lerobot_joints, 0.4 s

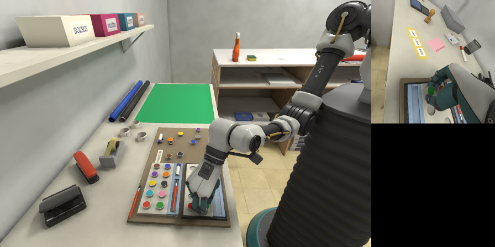R joints 25 -1 80 9 -69 -16, 577 -195 888, 0 0 -100, 97 26 0, 17, tips 15 30 124, 24 61 126, 6 61 125, -10 43 56, -22 42 51. Torso joints 441. Base. Camera 820 43 1374, -50 -69 -52, -80 60 -1
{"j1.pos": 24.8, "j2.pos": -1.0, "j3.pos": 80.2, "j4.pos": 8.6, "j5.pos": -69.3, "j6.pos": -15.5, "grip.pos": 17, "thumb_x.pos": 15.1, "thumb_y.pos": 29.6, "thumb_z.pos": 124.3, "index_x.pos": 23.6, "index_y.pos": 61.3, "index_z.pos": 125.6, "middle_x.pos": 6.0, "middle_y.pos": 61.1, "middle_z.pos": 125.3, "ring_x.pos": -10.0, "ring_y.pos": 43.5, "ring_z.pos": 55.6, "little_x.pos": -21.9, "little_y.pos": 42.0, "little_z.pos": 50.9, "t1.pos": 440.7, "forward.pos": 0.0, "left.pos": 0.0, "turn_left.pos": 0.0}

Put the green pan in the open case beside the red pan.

{"j1.pos": 24.8, "j2.pos": -0.9, "j3.pos": 79.8, "j4.pos": 8.7, "j5.pos": -68.9, "j6.pos": -15.6, "grip.pos": 2, "thumb_x.pos": 15.1, "thumb_y.pos": 36.6, "thumb_z.pos": 122.3, "index_x.pos": 22.6, "index_y.pos": 57.2, "index_z.pos": 124.6, "middle_x.pos": 6.0, "middle_y.pos": 58.1, "middle_z.pos": 124.3, "ring_x.pos": -10.1, "ring_y.pos": 43.7, "ring_z.pos": 55.4, "little_x.pos": -21.5, "little_y.pos": 42.1, "little_z.pos": 50.8, "t1.pos": 440.7, "forward.pos": 0.0, "left.pos": 0.0, "turn_left.pos": 0.0}
